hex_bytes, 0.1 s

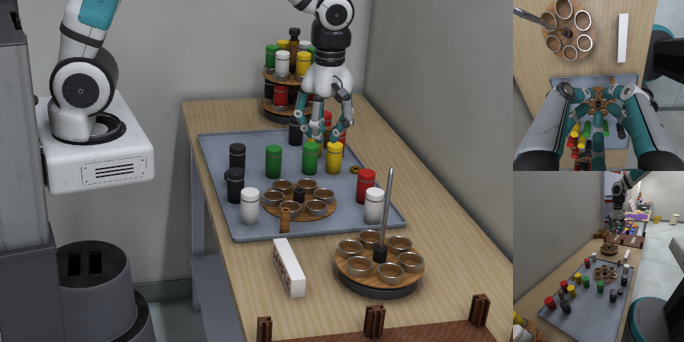R 156 599 1339, 1 100 0, -71 1 70, 32, tips 0 -24 146, 23 -7 146, 14 19 147, -14 19 146, -22 -7 146. Base. Camera 873, 1 46 89, 100 -3 0

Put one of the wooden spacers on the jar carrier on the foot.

8358DD8BC7FB7F3876CC6800800800800800800800800800800800800800800800800800800
